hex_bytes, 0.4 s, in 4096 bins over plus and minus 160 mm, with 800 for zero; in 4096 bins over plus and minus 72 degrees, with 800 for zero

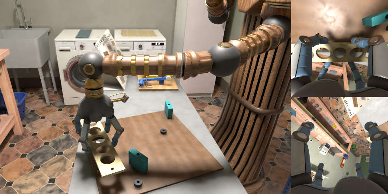R -200 -3 1271, -55 82 -17, 26 -3 -97, 195, tips 0 -110 179, 109 0 179, 0 109 179, -109 0 179. L -161 527 670, 0 100 -1, 94 0 -33, 105, tips 0 63 178, 62 2 178, -1 -61 178, -62 -1 178. Base. Camera 611, 1 46 89, 100 -3 0

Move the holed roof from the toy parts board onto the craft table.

7FF7FF802800800800000800800800800800800800800800800800800B567E46A48058038218A38008008008007F380680E7F480C800810800800800800
